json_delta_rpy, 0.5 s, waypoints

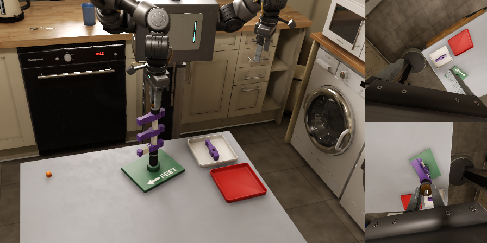R 550 -160 329, 0 0 -100, -97 -25 0, 25. L 402 279 427, 0 0 -100, 78 -63 0, 110. Camera 1638 -355 1050, -78 22 -58, 22 97 7

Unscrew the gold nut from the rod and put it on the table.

{"right": {"position": {"x": -0.6, "y": -1.6, "z": 1.9}, "rotation": {"roll": 0.0, "pitch": 0.0, "yaw": 64.8}, "grip": 0.00}, "left": {"position": {"x": -0.6, "y": -0.5, "z": 0.4}}}
